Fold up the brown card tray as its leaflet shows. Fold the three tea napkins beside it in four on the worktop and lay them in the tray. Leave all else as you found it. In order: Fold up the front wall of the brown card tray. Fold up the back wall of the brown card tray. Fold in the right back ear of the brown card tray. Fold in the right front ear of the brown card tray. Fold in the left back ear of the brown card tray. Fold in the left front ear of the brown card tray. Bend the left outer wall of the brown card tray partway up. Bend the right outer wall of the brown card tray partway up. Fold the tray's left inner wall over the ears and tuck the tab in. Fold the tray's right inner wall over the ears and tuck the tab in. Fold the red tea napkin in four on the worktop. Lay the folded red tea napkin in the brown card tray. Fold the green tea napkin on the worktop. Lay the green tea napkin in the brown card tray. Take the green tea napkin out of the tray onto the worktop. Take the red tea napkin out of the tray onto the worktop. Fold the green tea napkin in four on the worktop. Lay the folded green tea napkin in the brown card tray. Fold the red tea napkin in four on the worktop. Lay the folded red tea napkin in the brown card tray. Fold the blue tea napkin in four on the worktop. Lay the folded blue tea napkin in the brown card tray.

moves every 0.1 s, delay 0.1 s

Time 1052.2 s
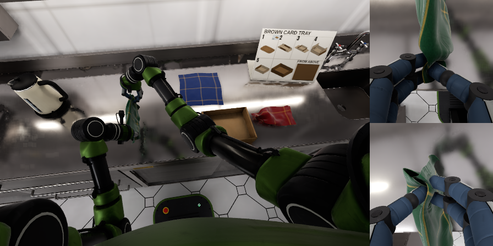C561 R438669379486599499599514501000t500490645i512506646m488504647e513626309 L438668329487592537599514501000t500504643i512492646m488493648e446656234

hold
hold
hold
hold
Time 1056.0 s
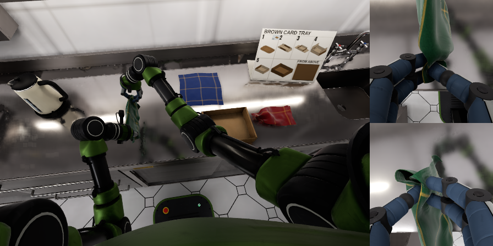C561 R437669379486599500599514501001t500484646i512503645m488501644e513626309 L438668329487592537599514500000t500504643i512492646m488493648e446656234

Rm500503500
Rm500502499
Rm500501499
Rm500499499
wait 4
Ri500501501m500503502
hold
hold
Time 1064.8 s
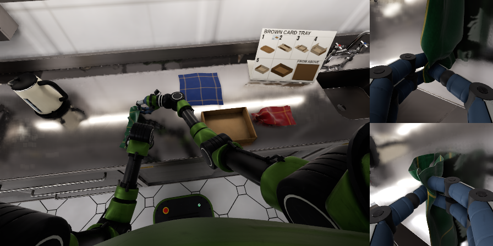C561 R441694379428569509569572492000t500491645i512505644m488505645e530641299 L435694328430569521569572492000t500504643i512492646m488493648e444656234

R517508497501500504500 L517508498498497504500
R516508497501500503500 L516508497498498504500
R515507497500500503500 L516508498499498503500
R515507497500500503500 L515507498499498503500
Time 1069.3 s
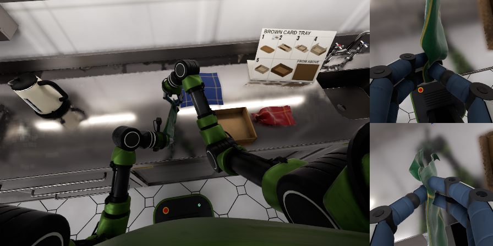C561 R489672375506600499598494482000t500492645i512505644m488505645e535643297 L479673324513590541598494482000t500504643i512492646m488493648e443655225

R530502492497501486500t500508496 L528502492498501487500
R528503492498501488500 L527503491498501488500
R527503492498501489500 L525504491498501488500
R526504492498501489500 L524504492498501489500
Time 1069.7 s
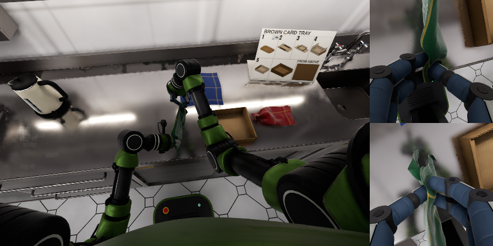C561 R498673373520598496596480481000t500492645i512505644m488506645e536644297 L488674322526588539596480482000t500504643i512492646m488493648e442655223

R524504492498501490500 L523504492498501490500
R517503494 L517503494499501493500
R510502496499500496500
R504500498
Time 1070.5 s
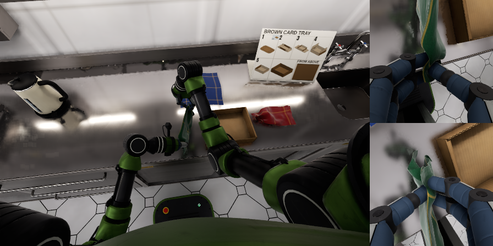C561 R506675370530595493593469481000t500492645i512505644m488506645e537645295 L496675320536586537593469481000t500504643i512492646m488493648e441654221

hold
hold
hold
hold
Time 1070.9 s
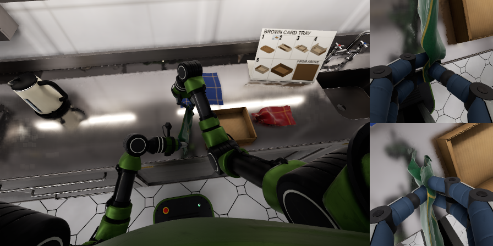C561 R506675370530595493593469481000t500492645i512505644m488506645e537645295 L496675320536586537593469481000t500504643i512492646m488493648e441654221

hold
hold
R497503500 L497502500499500500500
R494506501500500499500 L493505501498500500500
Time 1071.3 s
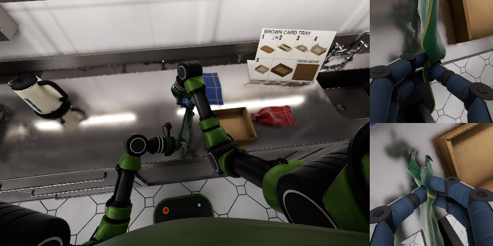C561 R506675370530595493593469481000t500492645i512505644m488506645e537645295 L496675320536586537593469481000t500504643i512492646m488493648e441654221

R490509501 L490508502497501499500
R488510502 L489510502496501499500
R487511502 L487511502496502500500
R486512502501500499500 L487511502495501500500
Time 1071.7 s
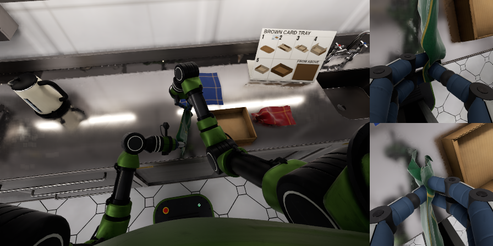C561 R503677371531595493593468481000t500492645i512505644m488506645e535644296 L493678321537587534593468481000t500504643i512492646m488493648e442655222

R485512502 L485512502495502501500
R484513502 L484513503495502501500
R483514503 L482514503495502501500
R481515503 L481514504494502501500
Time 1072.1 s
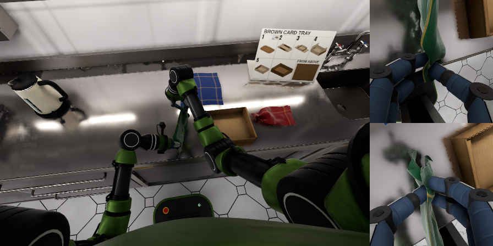C561 R498681372532595494593467481000t500492645i512505644m488506645e533643296 L488682322537589528593468481000t500504643i512492646m488493648e443655225

R479515503 L480515504494502501500
R478516504 L479515504493502501500
R477516504 L477516504493502502500
R477516504 L476516505493502502500
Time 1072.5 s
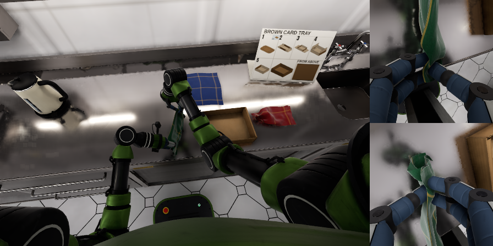C561 R492687373532594494593467481000t500492645i512505644m488505645e531642298 L482687323537591521592467481000t500504643i512492646m488493648e444655228

R476516504 L476517505493503502500
R476516504 L476516505493503502500
R476516504 L476516505494502502500
R477516503 L477516504494502502500
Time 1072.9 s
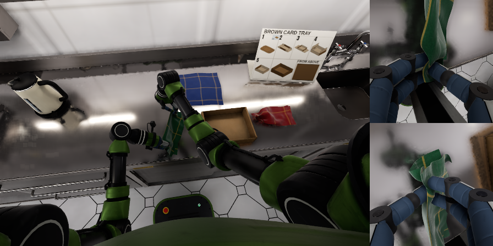C561 R484692375532594494593467481000t500492645i512505644m488505645e527639300 L474692325536593513593467481000t500504643i512492646m488493648e445656234

R478516503 L478516504495502502500
R479515503500500501500 L479515504495502502500
R480514503500500502500 L481514504495501503500
R482513503 L482513503496501503500
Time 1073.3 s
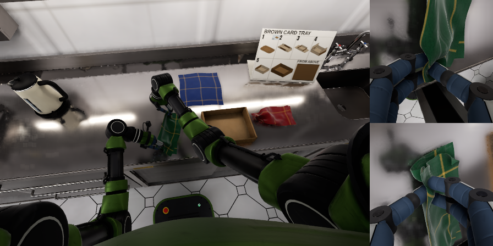C561 R477697376532595494593467481000t500492645i512505644m488505645e523636303 L467697326534594507593468481000t500504643i512492646m488493648e444656239

R484512503501500503500 L483512503497501503500
R485511502 L485511502497501503500
R486510502501500503500 L486511502497501503500
R487509501 L487510502497501503500
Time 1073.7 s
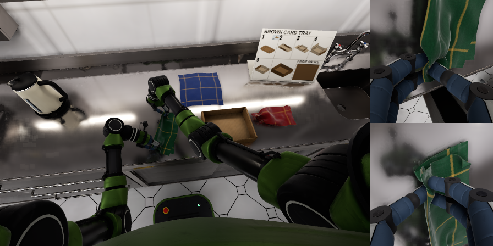C561 R472701377530595494593470481000t500492645i512505644m488505645e520633305 L462701327532595503593470481000t500504643i512492646m488493648e444656243

R488509501501500502500 L488510502498501503500
R489508501501500502500 L489508502498501503500
R493505501 L492505502
R496503500
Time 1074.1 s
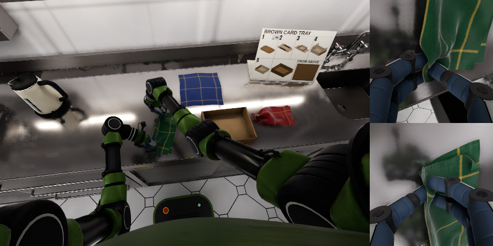C561 R468704378528596495594472481000t500492645i512505644m488505645e517630307 L458704328529596500594472481000t500504643i512492646m488493648e443656246

hold
hold
R501499499
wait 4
L502500499
hold
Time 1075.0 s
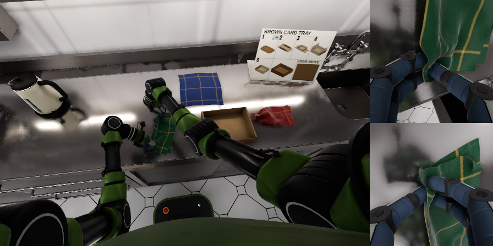C561 R467705378527596495594472481000t500492645i512505644m488505645e517629308 L457705328528596500594473481000t500504643i512492646m488493648e443655247

hold
L501499499
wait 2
R500500499500500501500t500488501i500515502m500514502 L500500499t500501500i500502499m500506497
Rt500477501i500527502m500526502 L499500499500500501500t500511502i500492500m500494499
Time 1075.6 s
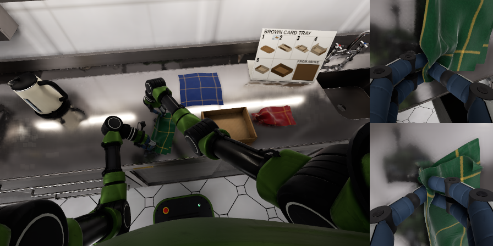C561 R467705378527596495594472481000t500492645i512505644m488506645e517629308 L457705328528596500594473481000t500505643i512492646m488493648e443655247

R499500500500500502500t500470500i500531501m500530501 L499501500t500523503i500482501m500481499
R499500500t500484500i500516500m500516500 L499501500500500502500t500524502i500479501m500477500
R499500500500500502500t500496500i500504500m500504500 L498501500500500502500m500482500
R499501499500500502500 L498500500500501503500
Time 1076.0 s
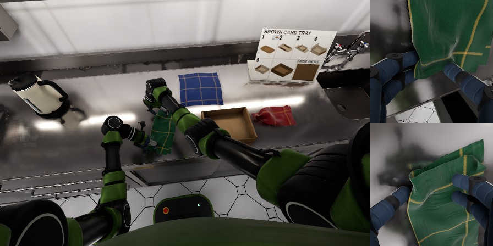C561 R466705379526596495594474481050t500466645i512533646m488533646e517629308 L456705328527596500595474481035t500527646i512475647m488476647e443655247

R499501499501500503500t500502500 L498500500
R498501499501500503500 L498500500500501503500
R498500499501500503500t500501500 L498500499500500503500m500499500
R498499499501500503500 L498500499500500503500
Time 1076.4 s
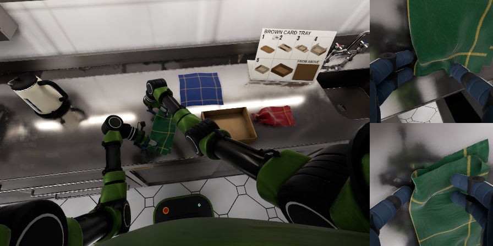C561 R466706379523597495595476481046t500468645i512531646m488531647e517630307 L456706329524597499595476480045t500532646i512470647m488470647e443655247

R498500499501500504500 L498500499500500504500
R498500500501500504500 L498500500500500504500
R499500500501500504500 L498500500501500504500
R498499500501500505500 L497500500501500504500
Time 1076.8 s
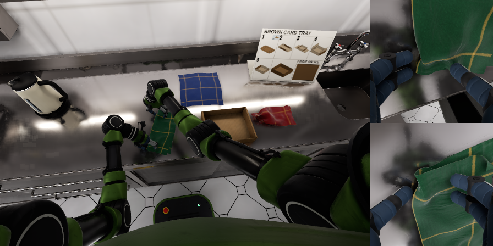C561 R465706379520598496596480480046t500468645i512531646m488531647e518631307 L455706329520598499596480480045t500532646i512470647m488470647e443655247

R498499499501500505500 L497499500501500505500
R498498499501500505500 L498499500501500505500
R498497499501500505500 L498497500502500506500
R498496499501500506500 L498496499502500506500
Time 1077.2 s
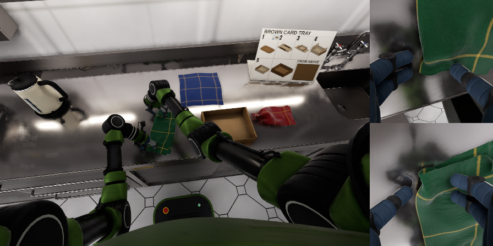C561 R464706379515599497597485480046t500468645i512531646m488531647e519632306 L453706329516599500597485480045t500532646i512470647m488470647e443655247

R498493500501500506500 L498493499503500505500
R499491500501500506500 L498491499504499505500
R500489500501500505500 L499489499505499504500
R501488499501500505500 L500488499505499504500
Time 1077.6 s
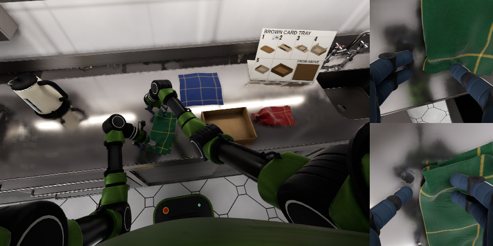C561 R463704379508600498598491480046t500468645i512531646m488531647e521634305 L452704329510599504598491480045t500532646i512470647m488470647e443656246

R501487498501500504500 L501487498505500503500
R502486498501500504500 L502486498506500503500
R503485498 L503486498506500502500
R503485498500500503500 L503485498506500502500
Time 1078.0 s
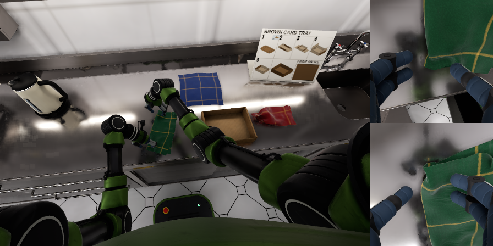C561 R463700379504600499598496480046t500468645i512531646m488531647e523636303 L452700329507599510598496480045t500532646i512470647m488470647e444656243

R503484499 L503485498506500501500
R503485499500500502500 L503485498506500501500
R504485499 L503485498506500501500
R504485499501500502500 L504485498506500500500
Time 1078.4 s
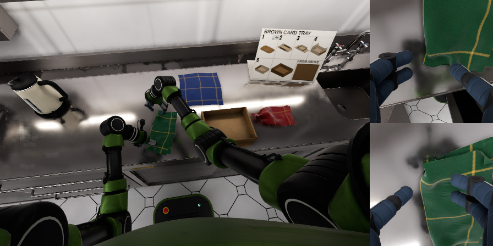C561 R463696379502600499598498480046t500468645i512531646m488531647e524637302 L453696329505599516598498480045t500532646i512470647m488470647e444656239

R504485498 L504486498506500500500
R504486498 L504487498506500500500
L503490498
R502494499
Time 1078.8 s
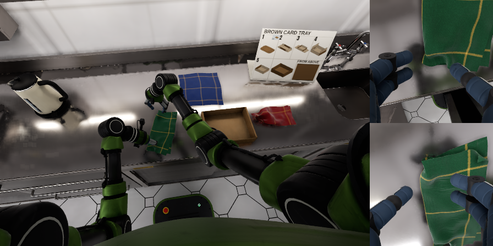C561 R464691379500600500598500480046t500468645i512531646m488531647e526638301 L454691329505597522598500480045t500532646i512470647m488470647e445656237

L501497499
hold
hold
hold
R508501496500499499500
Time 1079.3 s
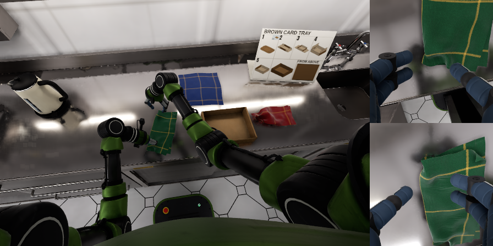C561 R464691379500600500598500480046t500468645i512531646m488531647e526638301 L454690329505597523598500480045t500532646i512470647m488470647e445656236

R516504494499498498500
R522507492499497497500
R525508492499496497500
R525508491500496497500
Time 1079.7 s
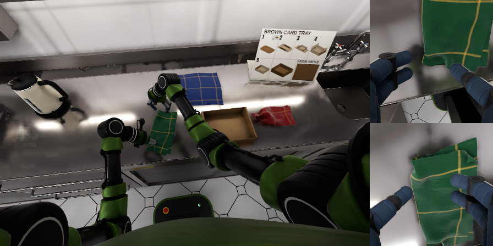C561 R469692378502600499598498482046t500468645i512531646m488531647e527639300 L454690329505597523598500480045t500532646i512470647m488470647e445656236

R526508491500495497500
R526509491500496497500
R526510492499496496500
R525511492499496496500
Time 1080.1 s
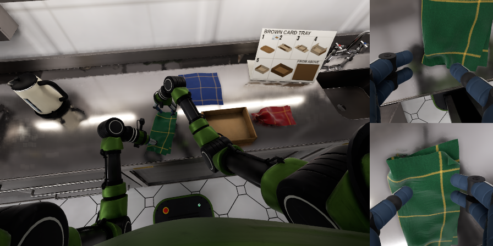C561 R477695375505600499599495487046t500468645i512531646m488531647e531642297 L454690329505597523598500480045t500532646i512470647m488470647e445656236

R524512493499496496500
R522512494
R519512495500497498500
R515514496
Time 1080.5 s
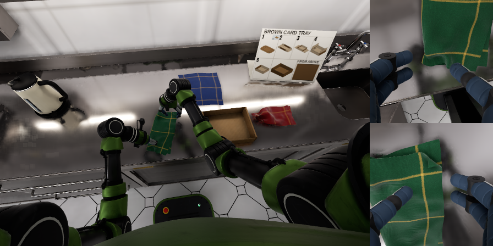C561 R484699373509600499599491490046t500468645i512531646m488531647e534644295 L454690329505597523598500480045t500532646i512470647m488470647e445656236

R511515498
R508516499
R506516500
R505513500
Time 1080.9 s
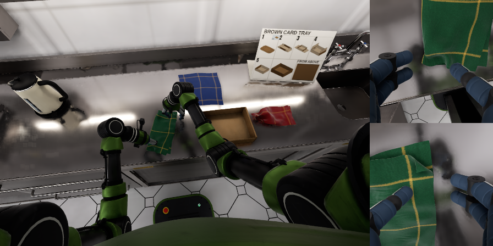C561 R487703373510600499599490492046t500468645i512531646m488531647e535645293 L454690329505597523598500480045t500532646i512470647m488470647e445656236

R506509500
R507505502
R508502504
R508500507
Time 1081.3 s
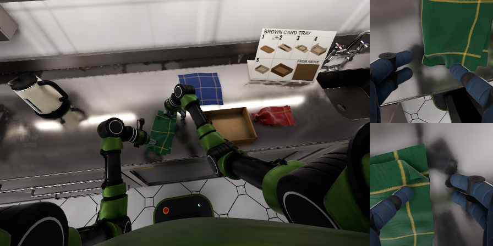C561 R489707373510599499599490492046t500468645i512531646m488531647e536645293 L454690329505597523598500480045t500532646i512470647m488470647e445656236

R508499509
R509499509
R508500509
R508500508
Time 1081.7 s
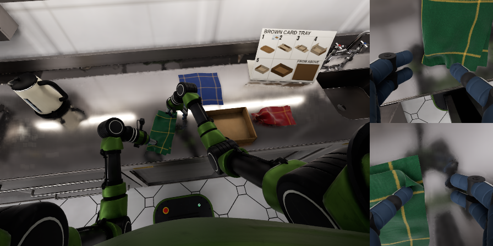C561 R492707376510600499599490492046t500468645i512531646m488531647e536645295 L454690329505597523598500480045t500532646i512470647m488470647e445656236

R507500507
R507500506
R507499505
R506499505
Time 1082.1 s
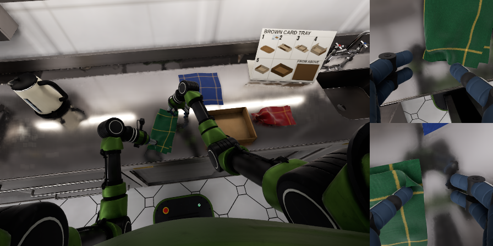C561 R494707379510600499599490492046t500468645i512531646m488531647e537644297 L454690329505597523598500480045t500532646i512470647m488470647e445656236

R506499505
R506500504
R505500504
R504500502
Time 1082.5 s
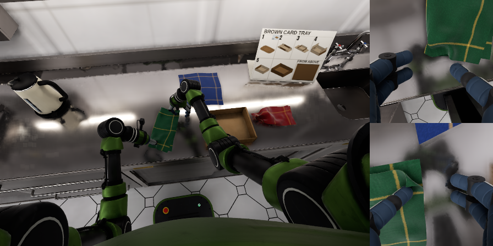C561 R495707381510600499599490492046t500468645i512531646m488531647e537643298 L454690329505597523598500480045t500532646i512470647m488470647e445656236

hold
hold
hold
R501498499 L501500502500496500500t500504500i500496500m500496500
R501497499 L501500506499492500500t500506500i500493500m500493500
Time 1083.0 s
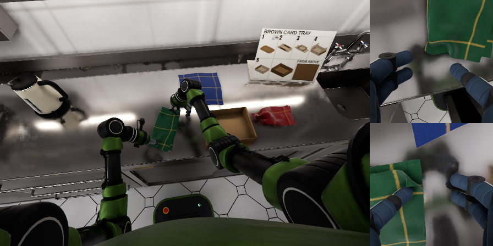C561 R496707381510600499599490492046t500468645i512531646m488531647e537643299 L454690329505597523598500480045t500532646i512470647m488470647e445656236

R500496499 L501500509499489500500m500494500
R500496499 L501499510498487500500
L501499511498485500500
R500497499 L501499513498484500500t500501500
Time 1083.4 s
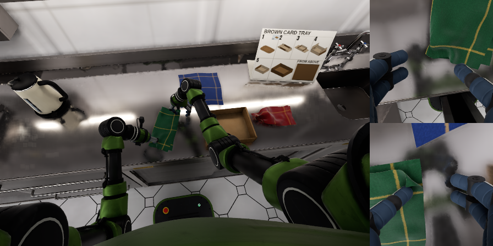C561 R496706381510600499599490492046t500468645i512531646m488531647e537643299 L454691331503597522599500489056t500537646i512464647m488464647e445656237

L501499514498482500500
L502499515497481500500
R501499499 L503499516497479500500
L503499517497478499500
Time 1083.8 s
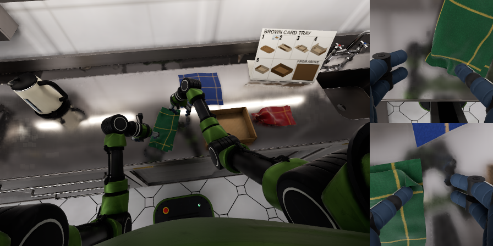C561 R496706381510600499599490492046t500468645i512531646m488531647e537643299 L454690336499598520600500508057t500538646i512463647m488463647e444656239

L504499518497476499500
L504500517496476499500
L504500517496475498500
L504500517496475498500
